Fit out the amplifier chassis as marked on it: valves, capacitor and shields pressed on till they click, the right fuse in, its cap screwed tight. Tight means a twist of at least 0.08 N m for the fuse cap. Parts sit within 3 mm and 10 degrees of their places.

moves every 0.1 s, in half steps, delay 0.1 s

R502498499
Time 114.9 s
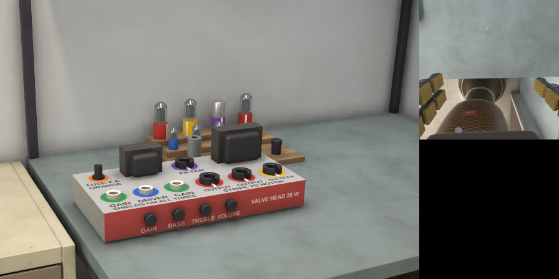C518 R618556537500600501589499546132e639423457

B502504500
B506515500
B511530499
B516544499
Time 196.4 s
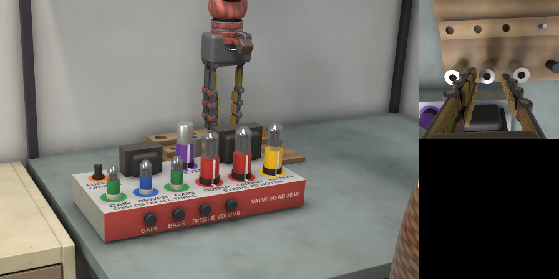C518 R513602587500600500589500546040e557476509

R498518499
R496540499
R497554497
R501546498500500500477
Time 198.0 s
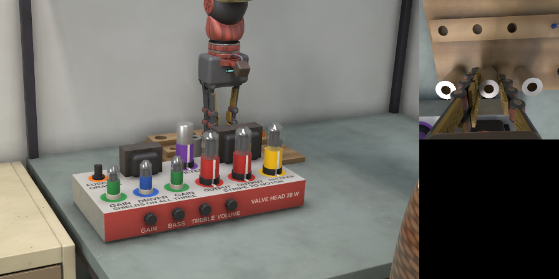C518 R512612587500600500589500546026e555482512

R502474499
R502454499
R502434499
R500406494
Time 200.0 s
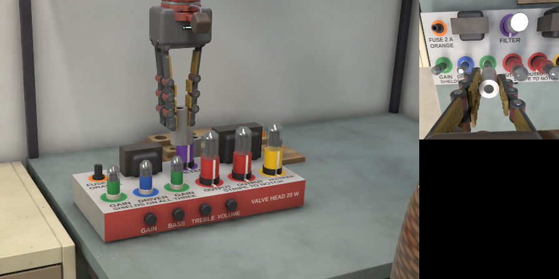C518 R492583525500600500589500545026e553446472

R504504499
hold
R505496497
hold
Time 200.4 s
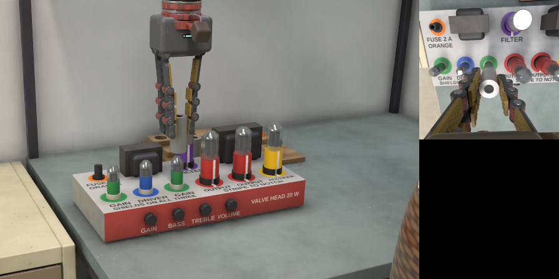C518 R492585525499600500589501545026e552447473

hold
hold
hold
R502502499
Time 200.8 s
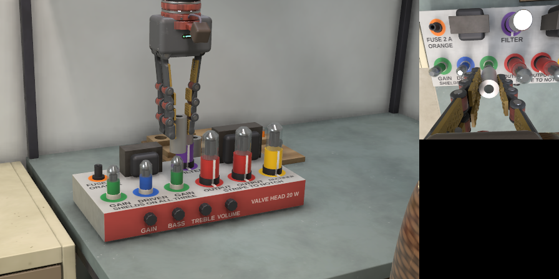C518 R492586525500600500589500545026e552447473

R501510498
R501518498
R501522498
R502528499
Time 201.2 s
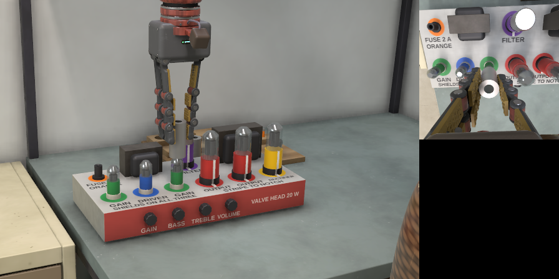C518 R492589525500600500589500545026e551449474

R504534499
R504538499
R502536499
R502528499
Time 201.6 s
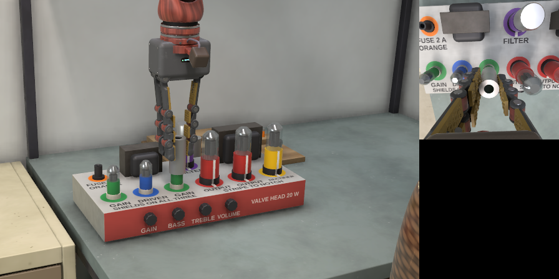C518 R492596525500600500589500545026e548452476

R502518499
R504512499
R504510499
R504510499
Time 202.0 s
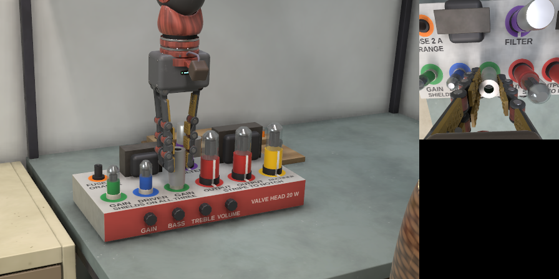C518 R492601525500600500589500545026e547455477

R502510499
R505512497
R505516497
R505522497
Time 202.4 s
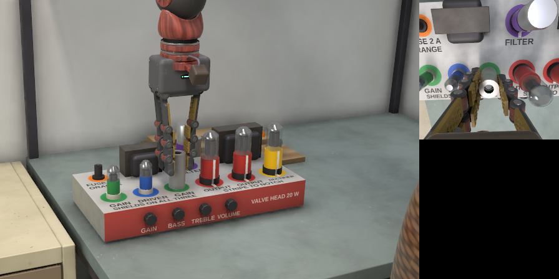C518 R492602525499600500589501545026e546456478

R505526495501500498500
hold
hold
R507526496
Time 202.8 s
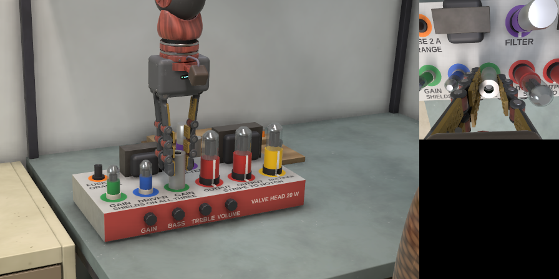C518 R491602525500600501589500545026e545457478

hold
hold
R507530496
R510534494
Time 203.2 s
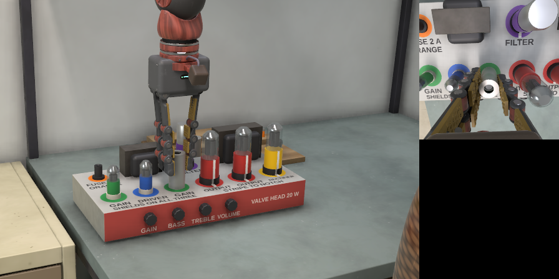C518 R491602525500600500589500545026e545457478

R510536494
hold
hold
R507522496
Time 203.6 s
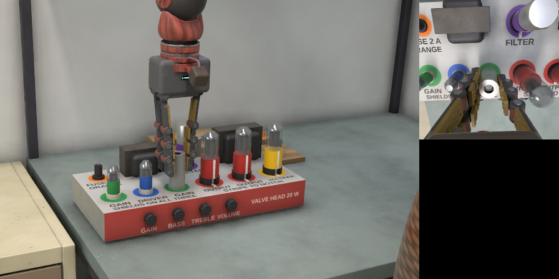C518 R491602525499600501589500545026e545457479

R505512497
R505506497
R504502499498500499511
R504500499
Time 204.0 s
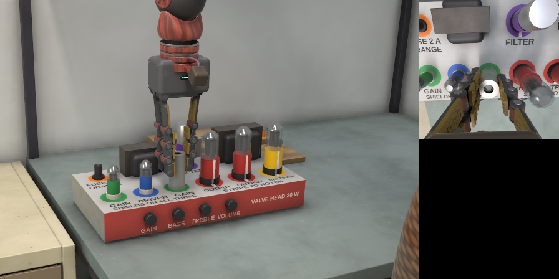C518 R491602525500600500589500545026e545457478

hold
hold
R502496499
hold
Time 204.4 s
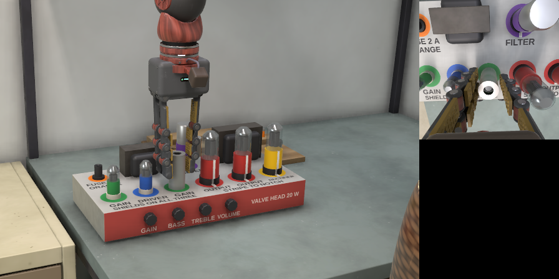C518 R491603525500600499589500545037e546457478

R503494497
hold
hold
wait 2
R502468499
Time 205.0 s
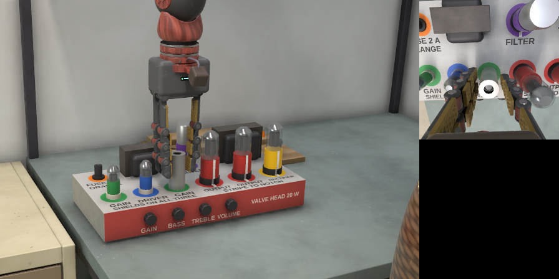C518 R491603525500600499589500545037e546457478

R502438499
R502402501502500501500
R509398506501500498503
R520422541500500500500
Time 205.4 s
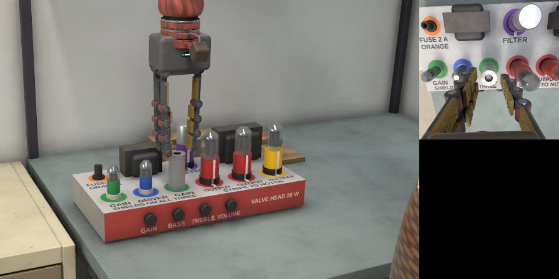C518 R492590525500600500589500545037e549451475

R538466576
R552502601
R554514609
R555516606
